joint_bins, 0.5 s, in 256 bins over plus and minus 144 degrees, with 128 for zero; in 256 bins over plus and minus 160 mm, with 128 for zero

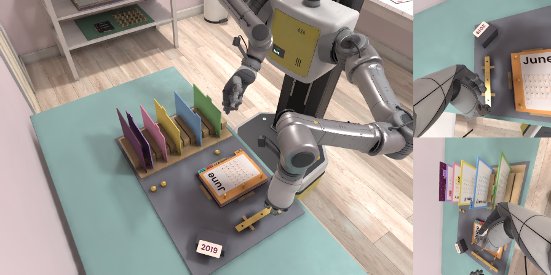R joints 125 30 -96 109 -113 63 59, 576 135 191, 74 65 -17, 23 -49 -84, 0, tips 17 40 134, 17 63 136, 7 47 80, -11 43 71. L joints 65 69 -46 92 86 -103 61, 634 401 94, -51 -23 -83, -75 -36 56, 32, tips 15 -27 134, 25 -75 135, 7 -75 135, -11 -44 71. Torso joints 521. Base. Camera 1092 633 853, -43 -51 -75, -77 64 1

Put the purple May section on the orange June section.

127 143 119 128 121 111 98 3 128 128 128 128 128 128 128 128 128 128 128 128 128 128 128 128 128 128 128 80 128 128 128 128 128 128 128 128 128 128 128 128 128 128 128 128
